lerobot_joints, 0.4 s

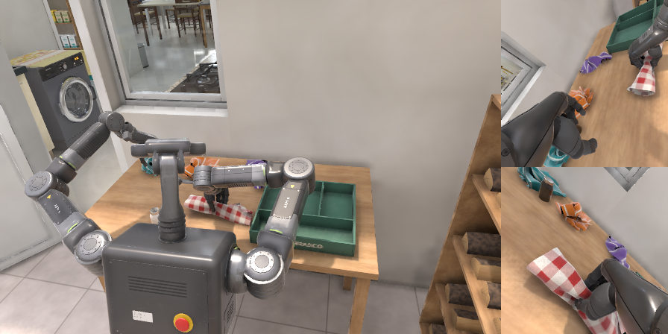R joints 122 14 -94 110 65 -88 95, 513 45 797, 0 0 -100, 100 6 0, 6, tips 15 28 124, 19 49 125, 4 50 125, -13 54 121, -27 49 109. L joints 128 60 -83 86 109 -78 -16, 592 300 932, 0 0 -100, -71 71 0, 32, tips 15 -14 124, 15 -79 125, 6 -44 74, -9 -40 66, -21 -39 59. Torso joints 91. Base. Camera -451 -347 1605, 82 21 -53, 20 -98 -6
{"right_j1.pos": 121.8, "right_j2.pos": 13.5, "right_j3.pos": -93.6, "right_j4.pos": 110.1, "right_j5.pos": 64.6, "right_j6.pos": -87.6, "right_j7.pos": 94.7, "right_grip.pos": 6, "right_thumb_x.pos": 15.0, "right_thumb_y.pos": 28.4, "right_thumb_z.pos": 124.2, "right_index_x.pos": 19.0, "right_index_y.pos": 48.9, "right_index_z.pos": 125.0, "right_middle_x.pos": 4.1, "right_middle_y.pos": 50.1, "right_middle_z.pos": 125.4, "right_ring_x.pos": -12.6, "right_ring_y.pos": 54.0, "right_ring_z.pos": 120.6, "right_little_x.pos": -27.1, "right_little_y.pos": 49.2, "right_little_z.pos": 109.4, "left_j1.pos": 128.0, "left_j2.pos": 59.8, "left_j3.pos": -83.4, "left_j4.pos": 85.7, "left_j5.pos": 108.7, "left_j6.pos": -77.9, "left_j7.pos": -15.8, "left_grip.pos": 34, "left_thumb_x.pos": 15.1, "left_thumb_y.pos": -14.4, "left_thumb_z.pos": 124.2, "left_index_x.pos": 14.8, "left_index_y.pos": -79.3, "left_index_z.pos": 125.3, "left_middle_x.pos": 6.3, "left_middle_y.pos": -43.9, "left_middle_z.pos": 74.4, "left_ring_x.pos": -9.5, "left_ring_y.pos": -39.8, "left_ring_z.pos": 65.7, "left_little_x.pos": -21.5, "left_little_y.pos": -38.9, "left_little_z.pos": 59.2, "t1.pos": 90.9, "forward.pos": 0.0, "left.pos": 0.0, "turn_left.pos": 0.0}

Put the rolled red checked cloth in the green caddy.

{"right_j1.pos": 123.0, "right_j2.pos": 13.5, "right_j3.pos": -92.0, "right_j4.pos": 109.4, "right_j5.pos": 66.4, "right_j6.pos": -88.6, "right_j7.pos": 93.6, "right_grip.pos": 0, "right_thumb_x.pos": 16.8, "right_thumb_y.pos": 48.2, "right_thumb_z.pos": 118.3, "right_index_x.pos": 19.4, "right_index_y.pos": 37.4, "right_index_z.pos": 120.1, "right_middle_x.pos": 4.6, "right_middle_y.pos": 44.2, "right_middle_z.pos": 122.4, "right_ring_x.pos": -12.5, "right_ring_y.pos": 54.5, "right_ring_z.pos": 120.5, "right_little_x.pos": -27.1, "right_little_y.pos": 49.0, "right_little_z.pos": 109.3, "left_j1.pos": 127.9, "left_j2.pos": 59.8, "left_j3.pos": -83.4, "left_j4.pos": 85.7, "left_j5.pos": 108.7, "left_j6.pos": -77.9, "left_j7.pos": -15.8, "left_grip.pos": 34, "left_thumb_x.pos": 15.1, "left_thumb_y.pos": -14.4, "left_thumb_z.pos": 124.3, "left_index_x.pos": 14.8, "left_index_y.pos": -79.7, "left_index_z.pos": 125.2, "left_middle_x.pos": 6.4, "left_middle_y.pos": -43.9, "left_middle_z.pos": 74.6, "left_ring_x.pos": -9.5, "left_ring_y.pos": -39.8, "left_ring_z.pos": 65.1, "left_little_x.pos": -21.2, "left_little_y.pos": -38.9, "left_little_z.pos": 58.9, "t1.pos": 91.0, "forward.pos": -0.1, "left.pos": 0.0, "turn_left.pos": 0.0}
